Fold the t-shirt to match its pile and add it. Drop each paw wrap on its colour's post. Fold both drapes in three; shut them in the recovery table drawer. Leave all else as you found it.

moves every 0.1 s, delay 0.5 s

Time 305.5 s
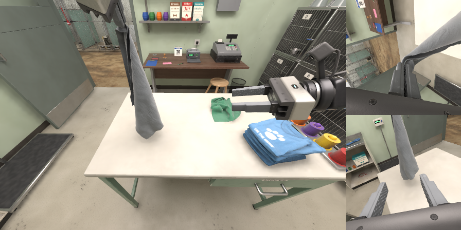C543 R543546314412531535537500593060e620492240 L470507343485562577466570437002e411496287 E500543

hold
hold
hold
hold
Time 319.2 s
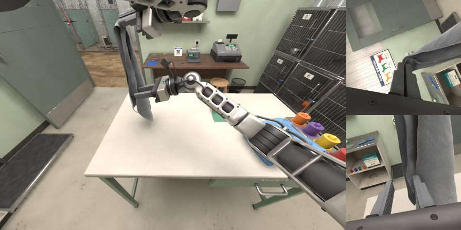C543 R466564350404526512512500599036e569569296 L465508360413522544492582444002e456488292 E500543

hold
hold
R500500500
hold
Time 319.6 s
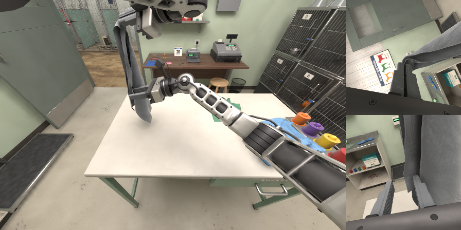C543 R461565350404526512512500599036e565568296 L465508360413522544492582444002e456488292 E500543

hold
hold
hold
hold
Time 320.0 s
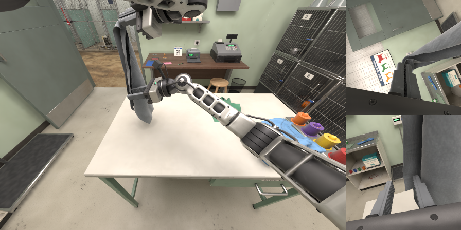C543 R460565350404526512512500599036e564568296 L465508360413522544492582444002e456488292 E500543

hold
hold
hold
hold
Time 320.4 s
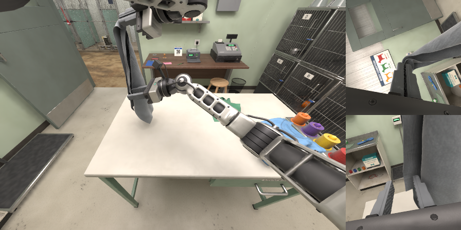C543 R460565350404526512512500599036e564568296 L465508360413522544492582444002e456488292 E500543

Re507490505
Re514479509
Re514475510
R500500500e511475509
Re508476508
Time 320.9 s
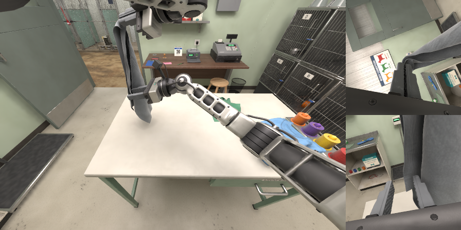C543 R460565350404526512512500599036e564568296 L465508360413522544492582444002e456488292 E500543

Re507476507
Re505477506
Re502478506
Re503478504
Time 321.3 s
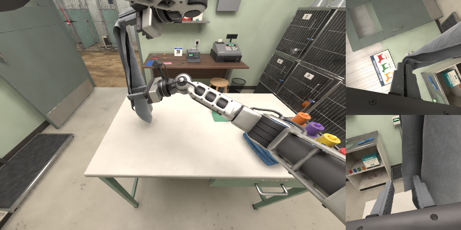C543 R460565350404526512512500599036e568561299 L465508360413522544492582444002e456488292 E500543

Re501480504
Re500482503
Re498483503
Re497483503
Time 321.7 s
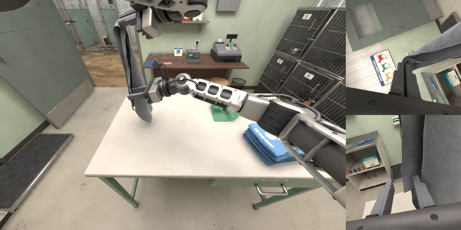C543 R460565350404526512512500599036e572551302 L465508360413522544492582444002e456488292 E500543

R500500500e499484501
R499500500499503500500e501488500
R499500500500506500500
R499500500500509500500
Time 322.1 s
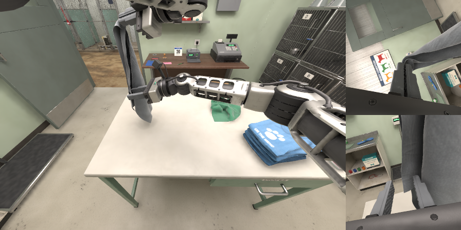C543 R460565350404526512512500599036e572542304 L465507360413522544492582444002e456488292 E500543

R499499501500512500500
R498500500500514500500
R498500501500514500500
R498500501499514500500
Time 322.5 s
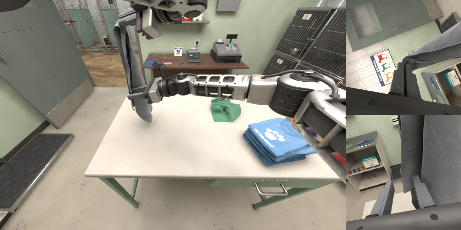C543 R460565350404526513514500599036e572536305 L465508360413522544492582444002e456488292 E500543

R498500501500514500500
R498500501500514500500
R498500502500514500500
R498500502500514500500
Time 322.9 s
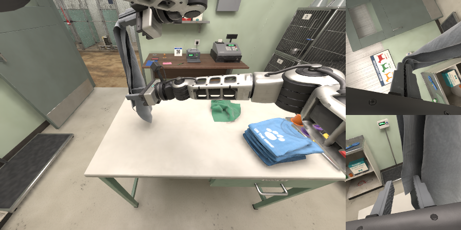C543 R459565350408526529530500595036e573533305 L465508360413522544492582444002e456488292 E500543

R498500502500514500500
R498500503500514499500
R498500504500515499500
R498500504500514500500
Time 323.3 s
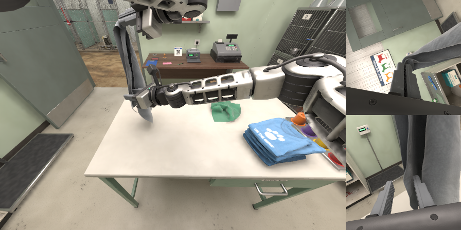C543 R458565351416526548550500587036e570527305 L465508360413522544492582444002e456488292 E500543

R498500504500514500500
R499500504500512500500
R499500503500508500500
R499500501500504500500
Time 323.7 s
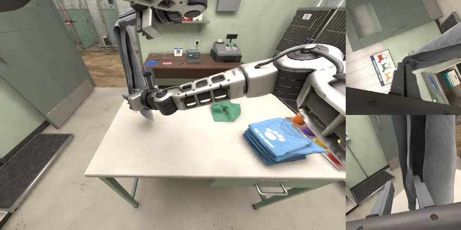C543 R458565352428527565567500574036e563524306 L465508360413522544492582444002e456488292 E500543

hold
R500500500
hold
hold
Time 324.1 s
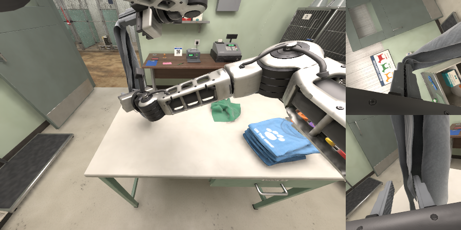C543 R457565354443527578581500559036e555523306 L465508360413522544492582444002e456488292 E500543

hold
hold
hold
hold
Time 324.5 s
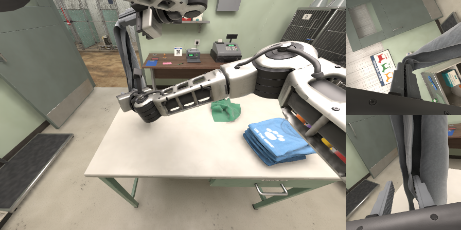C543 R457565354446527580583500556036e553523306 L465508360413522544492582444002e456488292 E500543

hold
hold
hold
hold
